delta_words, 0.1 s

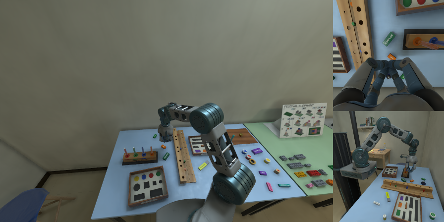R -6 671 522, 0 100 0, -76 0 65, 2, tips 0 -10 157, 11 0 157, 0 11 157, -10 0 158. Base. Camera 1569, 0 61 79, 100 0 0

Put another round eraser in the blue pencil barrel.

R left 47 up 18 near 19 tipaway 0 close 2t500504497i492500496m500492495r509500495 B500500500
